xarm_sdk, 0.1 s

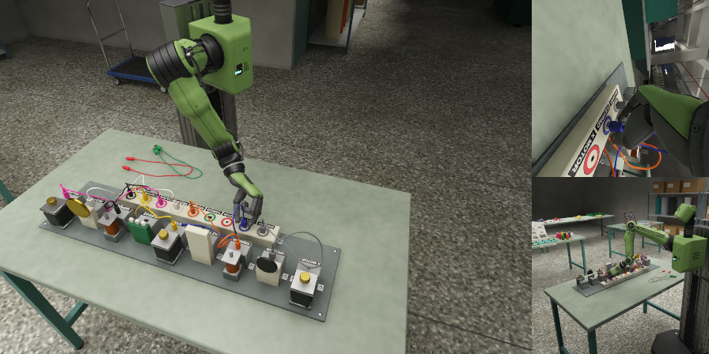R 498 -397 71, 24 -65 -72, 93 36 -1, 13, tips 15 27 124, 15 66 125, 6 44 70, -10 40 66. Base. Camera 965 -837 796, -49 57 -66, 76 65 -1
arm.set_servo_cartesian([498.0, -397.3, 71.0, -179.2, 43.8, 111.7])
arm.set_gripper_position(112)
arm.move_thumb(15.0, 27.2, 124.2)
arm.move_index(14.9, 66.1, 125.3)
arm.move_middle(6.1, 43.6, 70.4)
arm.move_ring(-9.8, 40.2, 65.9)
base.move(0.0, 0.0, 0.0)

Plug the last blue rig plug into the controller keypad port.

arm.set_servo_cartesian([497.6, -396.7, 80.8, -179.2, 43.8, 112.7])
arm.set_gripper_position(108)
arm.move_thumb(14.8, 27.6, 124.3)
arm.move_index(15.3, 66.7, 125.5)
arm.move_middle(6.2, 43.5, 71.9)
arm.move_ring(-9.8, 39.9, 66.6)
